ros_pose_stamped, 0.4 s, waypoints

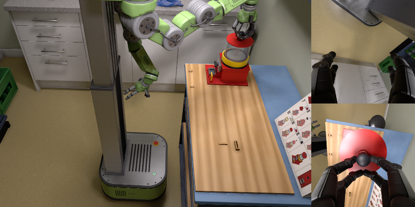R 576 154 1144, 1 3 -100, 98 19 2, 25, tips 18 -20 147, 18 22 146, -18 6 142, -18 -7 142. L -2 257 611, -44 24 -87, -80 -55 25, 126, tips 18 74 147, 18 -74 147, -18 -74 147, -18 74 147. Base. Camera 176 -1183 1939, -2 71 -70, 100 4 1
right_pose: {position: {x: 0.5759, y: 0.1538, z: 1.1440}, orientation: {x: -0.636, y: -0.771, z: -0.017, w: 0.005}}
right_gripper: {position: 0.0254}
right_thumb: {thumb_x: 0.0181, thumb_y: -0.0199, thumb_z: 0.1470}
right_index: {index_x: 0.0184, index_y: 0.0215, index_z: 0.1465}
right_middle: {middle_x: -0.0184, middle_y: 0.0061, middle_z: 0.1418}
right_ring: {ring_x: -0.0184, ring_y: -0.0067, ring_z: 0.1417}
left_pose: {position: {x: -0.0018, y: 0.2573, z: 0.6114}, orientation: {x: 0.841, y: -0.476, z: -0.258, w: 0.004}}
left_gripper: {position: 0.1261}
left_thumb: {thumb_x: 0.0184, thumb_y: 0.0740, thumb_z: 0.1466}
left_index: {index_x: 0.0184, index_y: -0.0741, index_z: 0.1465}
left_middle: {middle_x: -0.0184, middle_y: -0.0741, middle_z: 0.1465}
left_ring: {ring_x: -0.0184, ring_y: 0.0741, ring_z: 0.1465}
base: {forward: 0.0000, left: 0.0000, turn_left: 0.000}

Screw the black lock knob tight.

right_pose: {position: {x: 0.5595, y: 0.1587, z: 1.1441}, orientation: {x: -0.918, y: -0.397, z: -0.017, w: -0.005}}
right_gripper: {position: 0.0111}
right_thumb: {thumb_x: 0.0184, thumb_y: -0.0053, thumb_z: 0.1417}
right_index: {index_x: 0.0184, index_y: 0.0025, index_z: 0.1395}
right_middle: {middle_x: -0.0184, middle_y: 0.0026, middle_z: 0.1401}
right_ring: {ring_x: -0.0184, ring_y: -0.0037, ring_z: 0.1407}
left_pose: {position: {x: -0.0016, y: 0.2577, z: 0.6113}, orientation: {x: 0.841, y: -0.476, z: -0.258, w: 0.003}}
base: {forward: 0.0002, left: 0.0004, turn_left: 0.000}
